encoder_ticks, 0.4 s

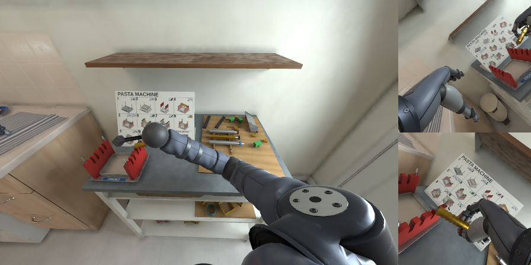R joints 47 20 -42 114 3 -102 55, 591 -119 141, 30 -2 -95, 92 -24 30, 18, tips 15 30 124, 24 62 126, 7 63 125, -10 43 56, -22 42 51. L joints 75 43 -37 56 98 -76 -46, 694 321 254, 24 -29 -93, -59 72 -37, 96, tips 15 12 123, 21 -106 124, 4 -106 125, -13 -107 122, -28 -104 102. Torso joints 674. Base. Head -33 39. Camera 122 -47 537, 65 -43 -63, -55 -84 0
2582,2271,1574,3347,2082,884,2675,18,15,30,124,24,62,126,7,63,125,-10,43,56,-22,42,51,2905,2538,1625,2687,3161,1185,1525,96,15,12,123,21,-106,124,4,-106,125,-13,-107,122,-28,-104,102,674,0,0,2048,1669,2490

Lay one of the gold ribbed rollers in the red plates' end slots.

2680,2087,1432,3127,1895,878,2775,3,17,46,119,22,52,122,6,57,122,-10,43,56,-21,41,51,2905,2538,1625,2688,3161,1185,1526,96,15,12,123,21,-106,124,4,-106,125,-13,-107,122,-28,-104,102,674,0,0,2048,1670,2490
